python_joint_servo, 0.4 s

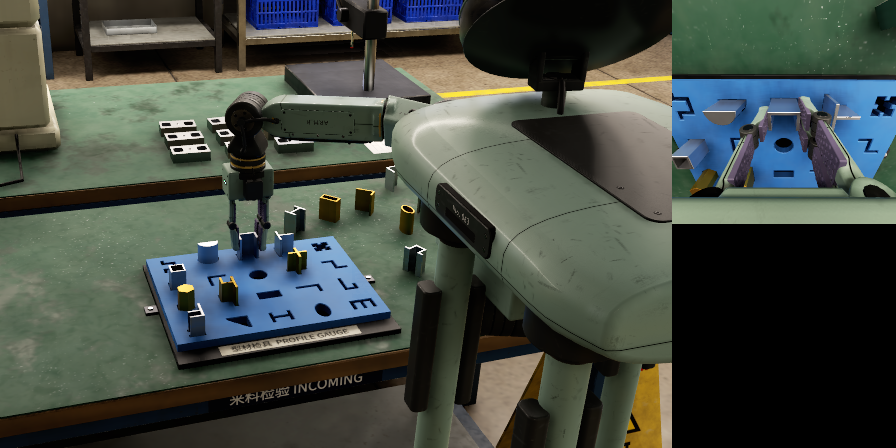R joints 20 107 -97 82 -72 86 59, 772 209 52, 0 0 -100, 1 -100 0, 35. Torso joints 620. Base. Camera -737 597 851, 84 -31 -44, -33 -94 4
arm.servo_j([0.351, 1.871, -1.688, 1.424, -1.256, 1.503, 1.033])
arm.gripper.move(0.035)
torso.move(0.620)
base.move(0.000, 0.000, 0.000)

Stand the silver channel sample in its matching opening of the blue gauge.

arm.servo_j([0.351, 1.858, -1.699, 1.428, -1.267, 1.489, 1.036])
arm.gripper.move(0.025)
